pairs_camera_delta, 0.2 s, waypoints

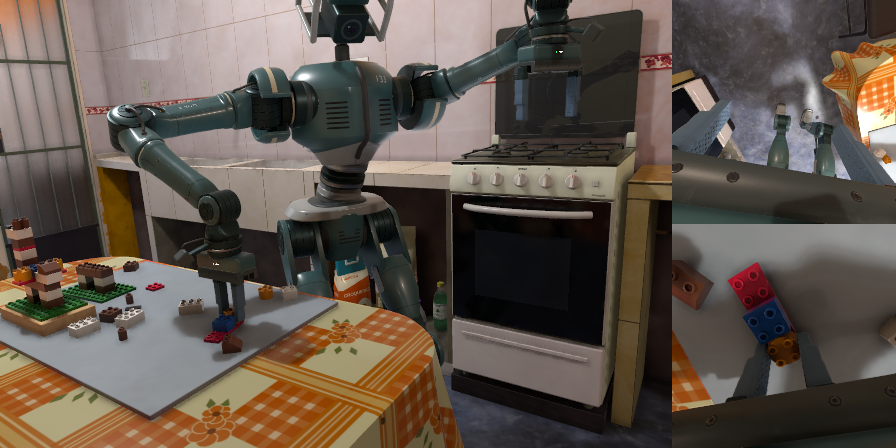R -202 173 965, 6 97 22, -84 -7 54, 30. L 404 -214 950, 6 97 23, -93 14 -35, 110. Base. Camera 411, -6 -97 -23

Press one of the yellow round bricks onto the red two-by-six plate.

R: position x=+0 y=+9 z=+2 rotation rx=+0.0 ry=+0.0 rz=-0.3 grip=-30 | L: position x=-1 y=+1 z=-2 rotation rx=+0.2 ry=+0.0 rz=+0.0 | base forward=+0 left=+0 turn_left=+0.0
